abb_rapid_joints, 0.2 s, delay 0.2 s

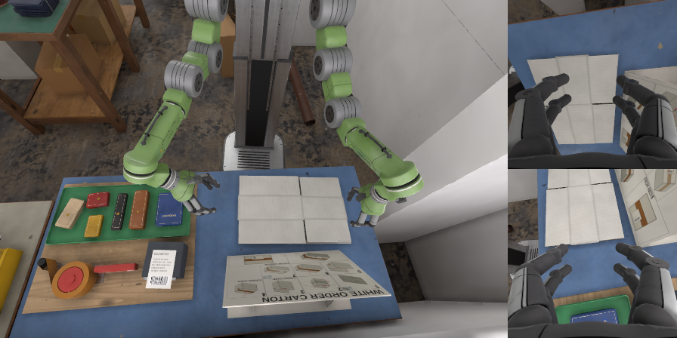R joints 14 25 65 1 81 -121 34, 624 -167 968, 2 65 -76, 100 -5 -1, 69, tips 18 -43 147, 18 43 147, -18 42 147, -18 -42 147. L joints 14 45 10 58 61 -149 -135, 644 330 962, -1 1 -100, 100 -4 -1, 69, tips 18 43 147, 18 -42 147, -18 -42 147, -18 42 147. Torso joints 727. Base. Camera 908 -55 1713, -48 3 -88, -3 100 5
T_ROB_R: MoveAbsJ [13.6,24.9,65.1,1.1,81.4,-121.1,33.8], vmax, fine, tool0;
T_ROB_R: g_MoveTo 69.5;
T_ROB_R: Set_thumb [18.4,-43.0,146.8];
T_ROB_R: Set_index [18.4,42.5,146.8];
T_ROB_R: Set_middle [-18.4,42.5,146.8];
T_ROB_R: Set_ring [-18.4,-42.5,146.8];
T_ROB_L: MoveAbsJ [13.6,45.2,10.4,57.7,60.9,-149.2,-134.9], vmax, fine, tool0;
T_ROB_L: g_MoveTo 69.3;
T_ROB_L: Set_thumb [18.4,43.0,146.8];
T_ROB_L: Set_index [18.4,-42.3,146.9];
T_ROB_L: Set_middle [-18.4,-42.3,146.9];
T_ROB_L: Set_ring [-18.4,42.3,146.9];
Set_torso [726.9];
Set_base [0.0,0.0,0.0];

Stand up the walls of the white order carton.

T_ROB_R: MoveAbsJ [13.9,26.9,62.3,1.1,81.2,-120.8,33.1], vmax, fine, tool0;
T_ROB_R: g_MoveTo 69.9;
T_ROB_R: Set_thumb [18.4,-43.5,146.9];
T_ROB_R: Set_index [18.4,42.8,146.8];
T_ROB_R: Set_middle [-18.4,42.8,146.8];
T_ROB_R: Set_ring [-18.4,-42.8,146.8];
T_ROB_L: MoveAbsJ [13.2,46.0,9.5,57.3,59.7,-147.8,-135.8], vmax, fine, tool0;
T_ROB_L: g_MoveTo 69.9;
T_ROB_L: Set_thumb [18.4,42.9,146.1];
T_ROB_L: Set_index [18.4,-42.7,146.9];
T_ROB_L: Set_middle [-18.4,-42.7,146.9];
T_ROB_L: Set_ring [-18.4,42.7,146.9];
Set_base [-30.2,11.9,6.1];
